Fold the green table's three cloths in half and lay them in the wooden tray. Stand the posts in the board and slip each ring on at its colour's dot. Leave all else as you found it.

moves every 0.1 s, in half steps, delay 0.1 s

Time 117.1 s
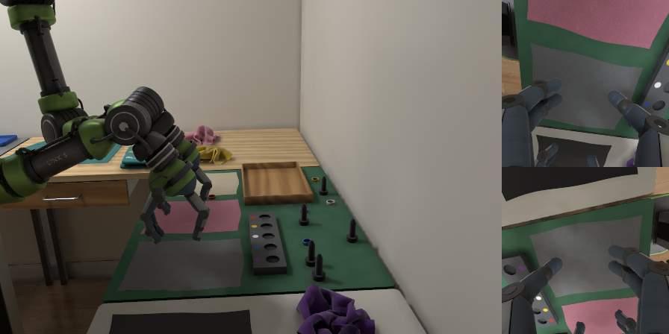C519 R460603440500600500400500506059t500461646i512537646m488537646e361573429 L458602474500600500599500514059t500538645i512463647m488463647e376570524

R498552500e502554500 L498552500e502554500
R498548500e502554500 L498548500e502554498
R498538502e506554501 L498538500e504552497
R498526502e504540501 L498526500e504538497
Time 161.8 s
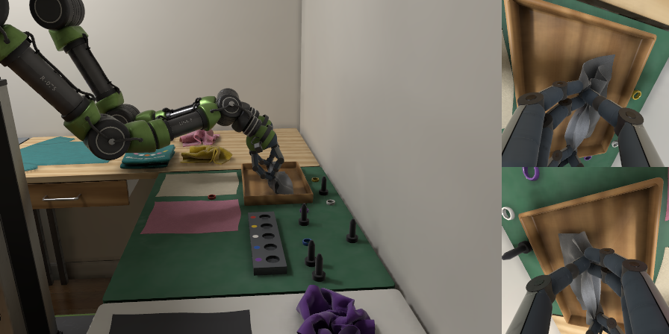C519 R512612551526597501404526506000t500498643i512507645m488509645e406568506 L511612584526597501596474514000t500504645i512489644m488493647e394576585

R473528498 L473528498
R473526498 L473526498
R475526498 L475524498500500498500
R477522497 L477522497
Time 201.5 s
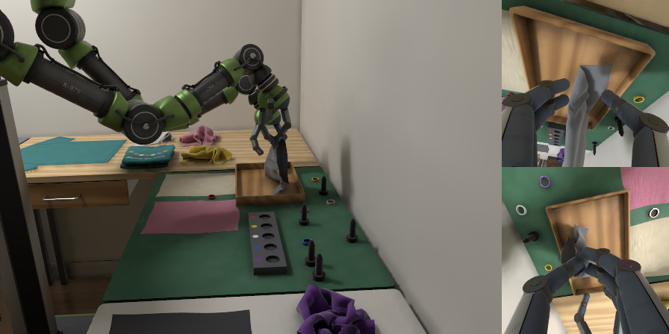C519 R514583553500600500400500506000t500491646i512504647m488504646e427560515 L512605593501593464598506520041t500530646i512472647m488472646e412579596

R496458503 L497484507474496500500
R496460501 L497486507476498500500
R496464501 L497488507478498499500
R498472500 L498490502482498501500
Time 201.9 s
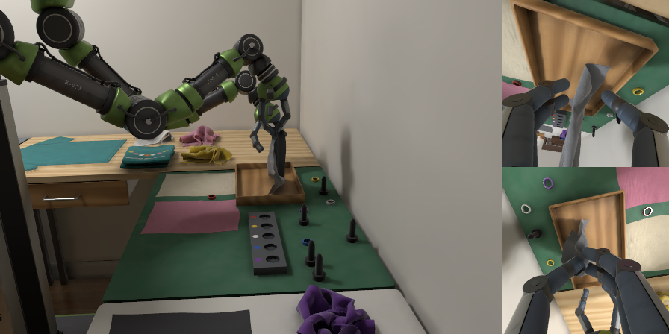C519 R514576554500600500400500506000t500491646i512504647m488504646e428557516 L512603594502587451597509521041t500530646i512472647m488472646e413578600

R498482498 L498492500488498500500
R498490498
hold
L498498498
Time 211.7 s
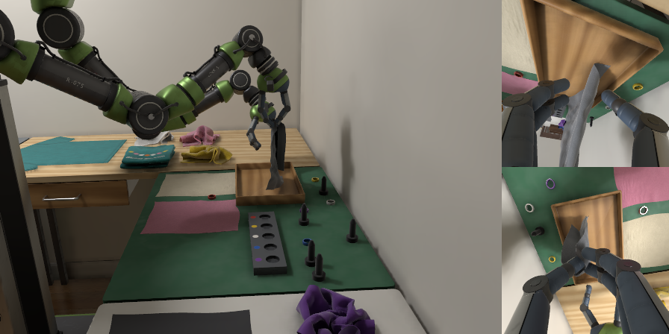C519 R514571554500600500400500506000t500491646i512504647m488504646e429555517 L509600594507584446596509527041t500530646i512472647m488472646e409580600

R497474505 L443478486513472492500
R497474507502502500500 L441478483513468492500
R497476507502506500500 L442478480511466490500
R497478509502510498500 L448482478507466491500
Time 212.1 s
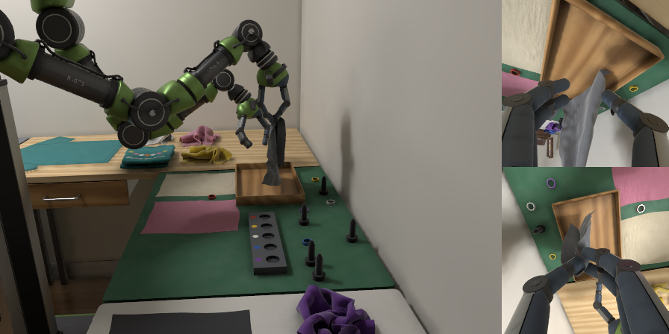C519 R514567556500600500400500507000t500491646i512504647m488504646e430553518 L499597591521587456590501545041t500530646i512472647m488472646e396589595

R497480509500514498500 L456484476498466490500
R497484509500518498500 L462488475492468489500
R497488509500522500500 L469492472486468488500
R497490509502526498500 L475496469484470486500
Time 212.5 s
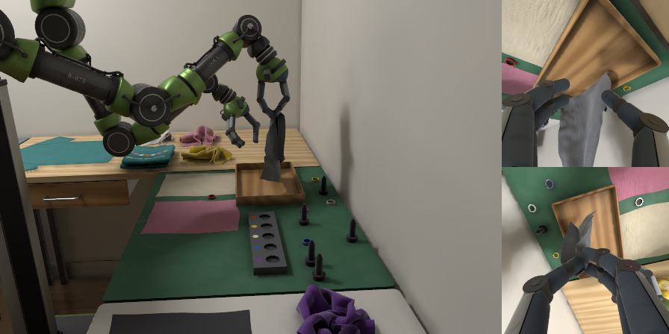C519 R513565557500600500401500514000t500491646i512504647m488504646e431551520 L494595588533585459581497559041t500530646i512472647m488472646e389592592

R497490509502528498500 L479498467481470483500
R497492509502530498500 L481498467479470481500
R497492509502530498500 L481498467479470481500
R498492510502530498500 L481498467481470481500
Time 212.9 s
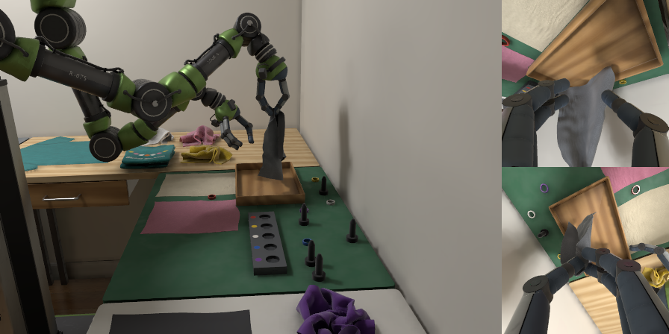C519 R513564559501600501405501530000t500491646i512504647m488504646e431548522 L491595583548577457569497572041t500530646i512472647m488472646e378595589

R498492510500530498500 L483500466483470480500
R497492509500530498500 L483500466483470478500
R497494509500530498500 L483500466483470478500
R497492509502530498500 L481498467484468476500
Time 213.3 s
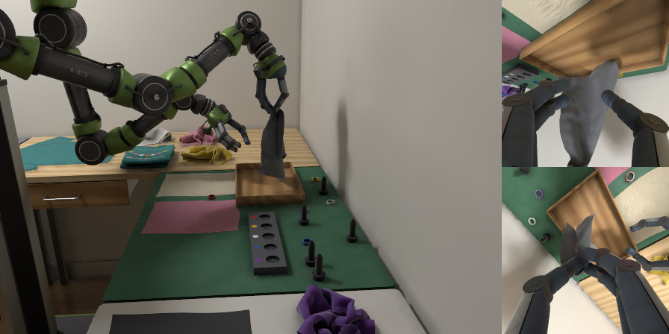C519 R513563561503600501412502548000t500491646i512504647m488504646e431544525 L488595578565565460553499585041t500530646i512472647m488472646e365598587

R497492509502530498500 L481498467486468476500
R495492509500530498500 L482498464486468476500
R495492509500530498500 L486498462488468477500
R497494509500528498500 L490498461491468479500
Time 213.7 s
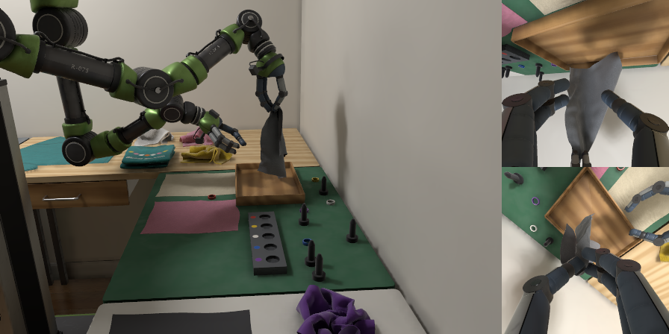C519 R513562563504600501420503560000t500491646i512504647m488504646e432541527 L486594573578554468539499592041t500530646i512472647m488472646e358598587

R497496507502526498500 L496498458493466483500
R499496504502526498500 L500496458496464484500
R496498503502526498500 L503494455498462486500
R498496502502524498500 L505494455498460488500
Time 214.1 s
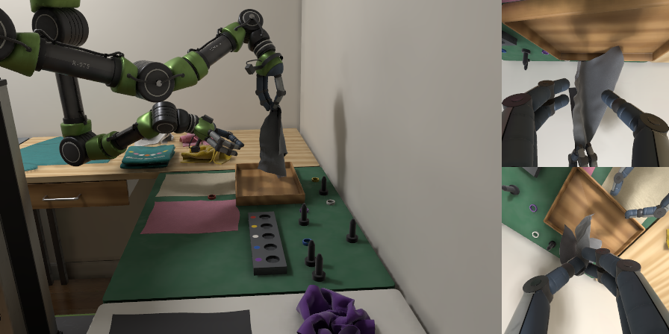C519 R513561564505600500430503572000t500491646i512504647m488504646e432537529 L486594567588545482520500598041t500530646i512472647m488472646e356598587

R496498503502524498500 L507494452498458490500
R496498503502524498500 L509494452499458492500
R496498503502524498500 L509492452501458492500
R498498502502524498500 L509492452501460492500
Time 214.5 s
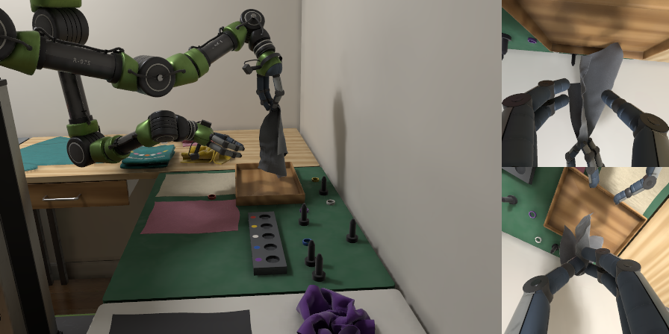C519 R513561565506600501441503581000t500491646i512504647m488504646e433534530 L488593560592540503497500600041t500530646i512472647m488472646e364598583

R498498502502524500500 L509494452501460492500
R496498501502522500500 L509494452503460491500
R496496503502522500500 L510494456503462493500
R496498503502520498500 L508494458503464493500
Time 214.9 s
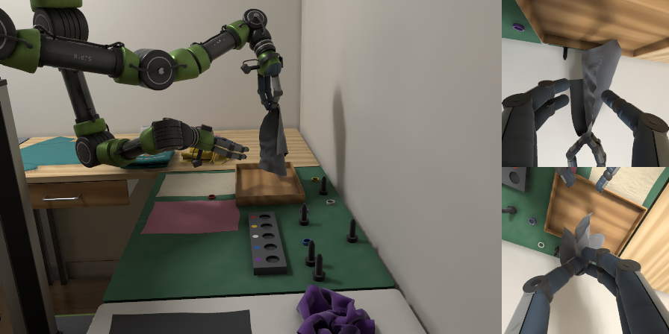C519 R513561566507600501452503588000t500491646i512504647m488504646e434530531 L489593553590535524474500597041t500530646i512472647m488472646e375595574

R496498503500518498500 L507494465501470496500
R496498501500514498500 L506496471501476496500
R496498501500510500500 L503496479502482498500
R496498501502506500500 L502498486500488498500
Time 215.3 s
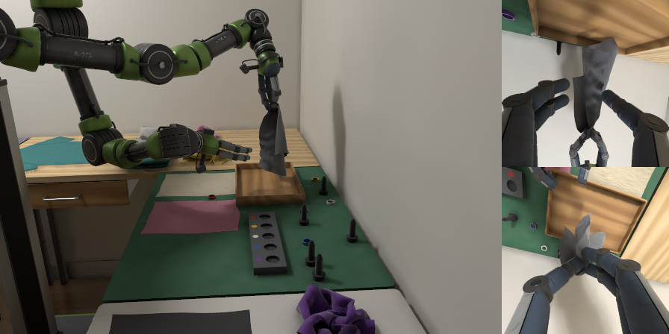C519 R513561566508600500461503592000t500491646i512504647m488504646e434526532 L491592548586532540458500591041t500530646i512472647m488472646e384591564

R496498501502504500500 L501498492500492500500
L499498496
hold
hold
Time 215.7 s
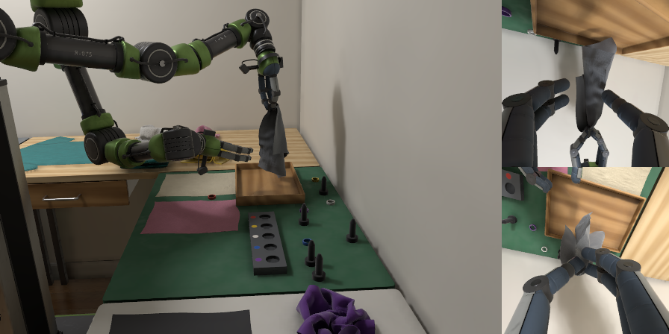C519 R513561566508600501463502593000t500491646i512504647m488504646e434525532 L491592547584532544454500589041t500530646i512472647m488472646e387589561

hold
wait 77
L502496500t500498500i500502500m500501500
L508494501t500495500i500505500m500504500
L518492501500496500500t500495500i500505500
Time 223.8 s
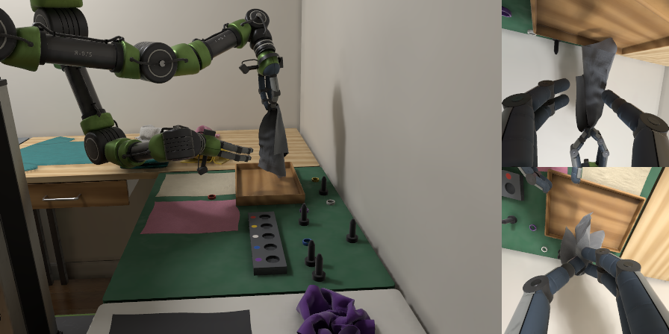C519 R513561566508600501463502593000t500491646i512504647m488504646e434525532 L491592547584532544454500589041t500529646i512472647m488472646e387589561

L529490502500494500500t500495500i500505500m500504500
L539486504500492500500t500495500i500505500m500504500
L545482505500492498500m500504500
L548482507500492498500t500499500i500501500m500499500
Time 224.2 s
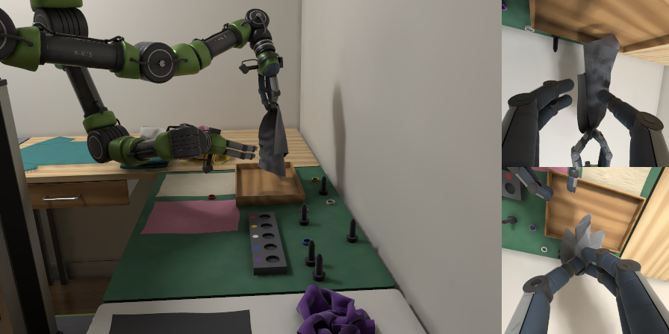C519 R513561566508600501463502593000t500491646i512504647m488504646e434525532 L495590547583532546451500587029t500523646i512478647m488476646e391587559

L546482507500492500500t500496499i500504499m500502500
L542486508500494500500t500499500i500501500m500502500
L538490510500496500500t500497499i500502499m500502500
L532498511500498500500t500501500i500499500m500502500
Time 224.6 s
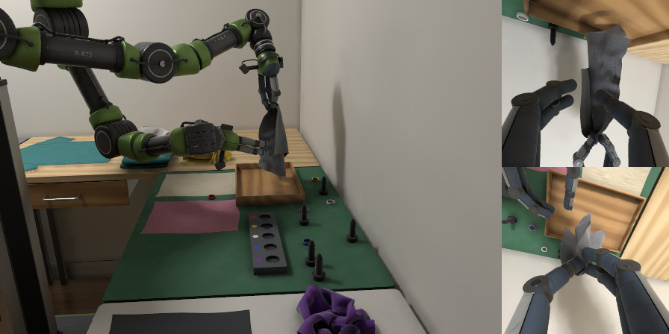C519 R513561566508600501463502593000t500491646i512504647m488504646e434525532 L503588549581531550447500585023t500520645i512481646m488478646e398582556

L526502512500498500500
L522504513
L520506513
L519506515
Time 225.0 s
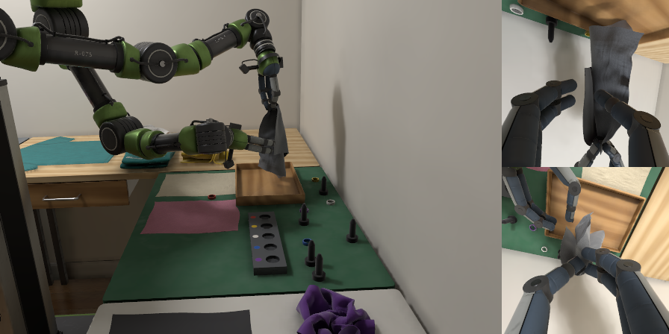C519 R513561566508600501463502593000t500491646i512504647m488504646e434525532 L509588551580531551446500584023t500520645i512481646m488480646e403579556

L519506515
L519506515
L519506515
L518506513
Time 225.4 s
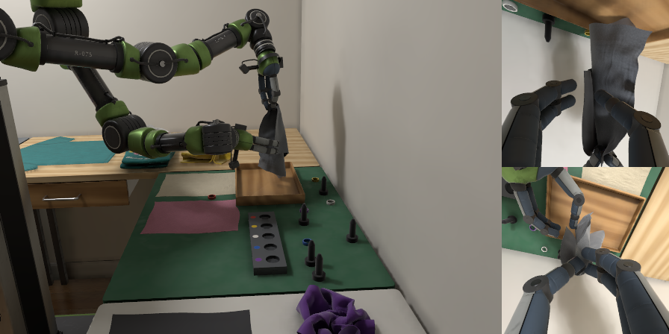C519 R513561566508600501463502593000t500491646i512504647m488504646e434525532 L512590554580531551446500584023t500521645i512481646m488480646e404578556

L516504512
L511504508
L507502507
hold
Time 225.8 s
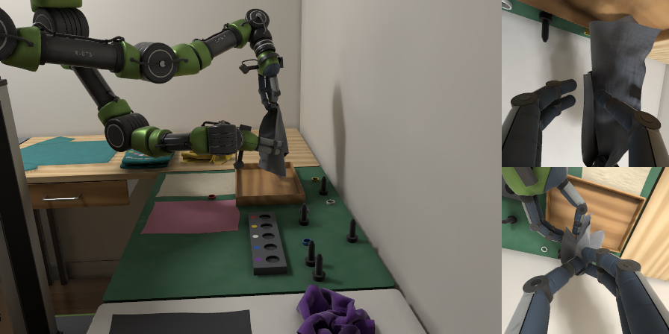C519 R513561566508600501463502593000t500491646i512504647m488504646e434525532 L515591555580531551446500584023t500521645i512481646m488480646e406578557

hold
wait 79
L500500500
L502500502
hold
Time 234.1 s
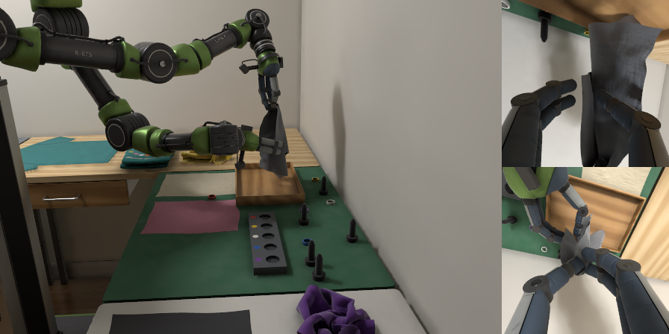C519 R513561566508600501463502593000t500491646i512504647m488504646e434525532 L516591556580531551446500584023t500521645i512481646m488480646e406577557

hold
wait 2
Lt500496500i500504500m500504500
hold
Li500504500m500504500
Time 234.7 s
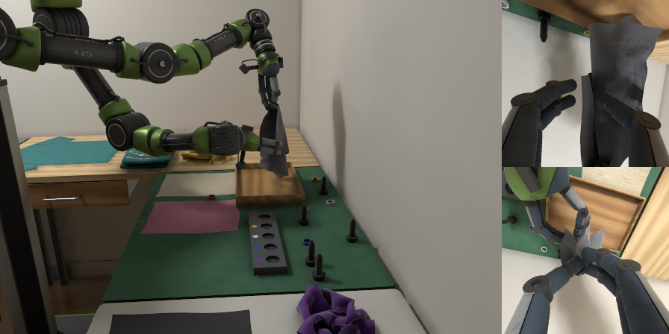C519 R513561566508600501463502593000t500491646i512504647m488504646e434525532 L516591556580531551446500584020t500519645i512482646m488482646e407577557

Lt500496500i500504500m500504500
Lt500496500i500504500m500504500
Li500504500m500504500
Lt500496500i500504500m500504500
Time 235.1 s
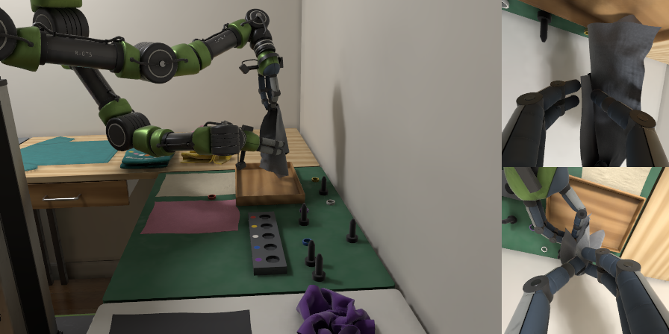C519 R513561566508600501463502593000t500491646i512504647m488504646e434525532 L516591556580531551446500584011t500514645i512487646m488486646e407577557

Lt500496500i500504500m500504500
Li500504500m500504500
Lt500496500i500504500m500504500
Lt500496500i500504500m500504500
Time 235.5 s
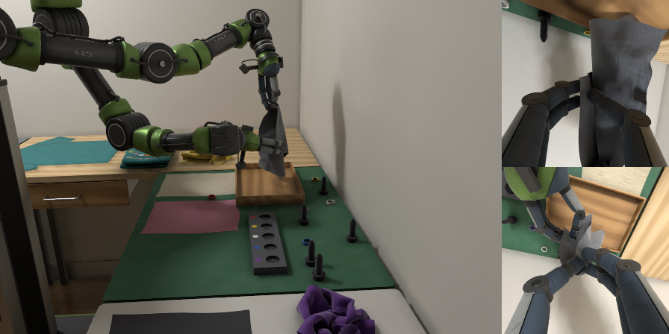C519 R513561566508600501463502593000t500491646i512504647m488504646e434525532 L516591556580531551446500584003t500510645i512491646m488490646e407577557

Li500504500m500504500
Lt500496500i500505500m500504500
Lt500496500i500505500m500504500
Lt500495500i500505500m500505500
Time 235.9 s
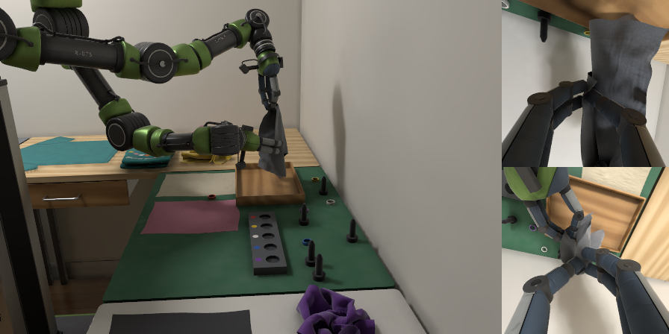C519 R513561566508600501463502593000t500491646i512504647m488504646e434525532 L516591556580531551446500584000t500507646i512495647m488494647e407577557

Lt500494500m500506500
Lt500494497i500506497m500505498
Lt500488494i500511495m500510495
Lt500483491i500515493m500514493
Lm500513494
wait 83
R497498496500500498500
R497498496499502496500
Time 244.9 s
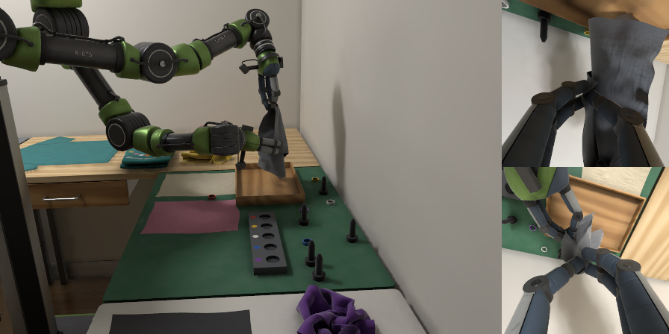C519 R513561566508600501463502593000t500491645i512504647m488504646e434525532 L516591556580531551446500584000t500505646i512497647m488497647e407577557

R497498496501502492500
R498498498502504486500 L496498501
R499500496505506481500 L494498501500502500500
R499498494507508477500
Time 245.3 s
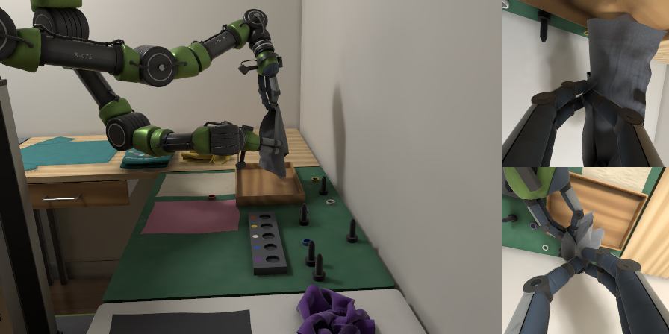C519 R513561566513599501465504594000t500491645i512504647m488504646e433531532 L516591556580531551446500584000t500505646i512497647m488497647e406577557

R499500494508508472500 L492498499
R499500494510508470500 L492496499500502500500
R501500492514508470500 L492496499
R501500492516508469500 L492496499500502500500
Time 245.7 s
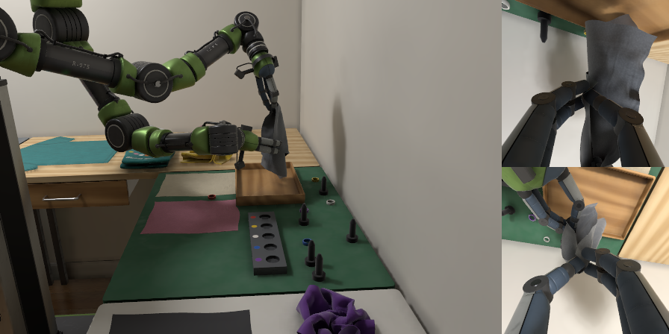C519 R514561566528596505470504595000t500491646i512504647m488504646e429542530 L515591556581532550447500585000t500505646i512497647m488497647e405578558

R501500492520508471500 L494498499500502500500
R501500494520508471500 L494498499
R501500494522508472500 L492498499500502500500
R501500494524506472500
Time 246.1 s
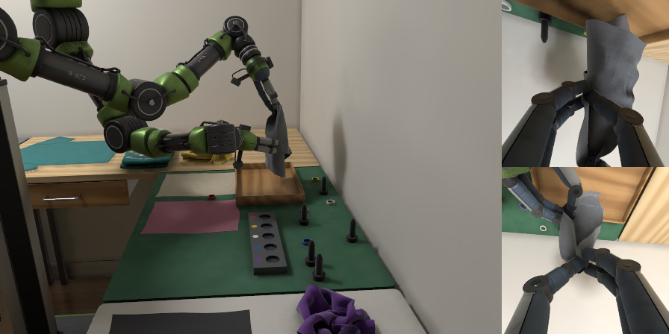C519 R515561565542590512474499596000t500491646i512504647m488504646e426550528 L515591556581532549448500585000t500505646i512497647m488497647e404579558

R501500492526506474500 L492498501500504500500
R501500492529508477500 L492496501
R501500492530512481500 L490496502500504498500
R501500494530514485500 L490496502500506498500
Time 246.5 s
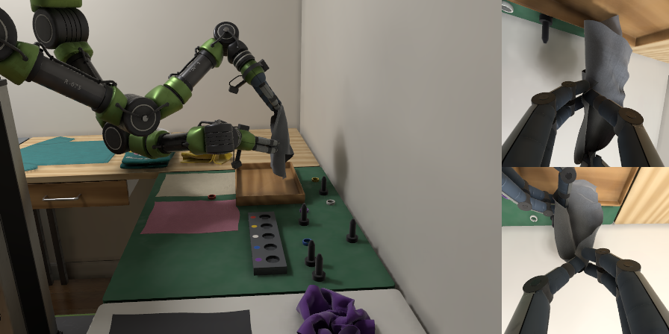C519 R516561564557579524477487597000t500491646i512504647m488504646e421560523 L514591556582532548450500586000t500505646i512497647m488497647e402581559

R501500494531518489500 L490498503500508500500
R499500494533520493500 L490496503500510500500
R497498494534524497500 L491498505500510500500
R497500494534524499500 L491496505502510500500
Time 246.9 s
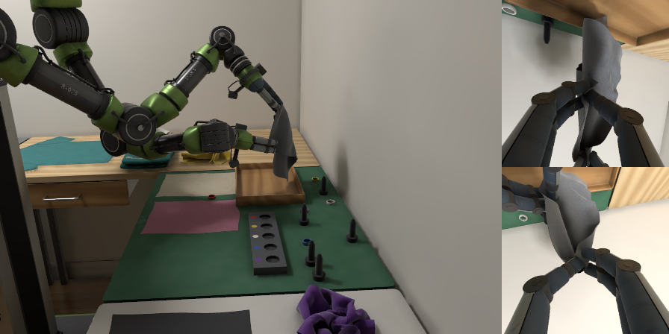C519 R517561563563571530484474595000t500491646i512504647m488504646e420563520 L512590557584532545453500588000t500505646i512497647m488497647e400582561

R497500494535526501500 L489498506502510500500
R497500492535526501500 L489496506500510500500
R497500492535526503500 L489496506500512500500
R497500494535524503500 L489496506500512500500
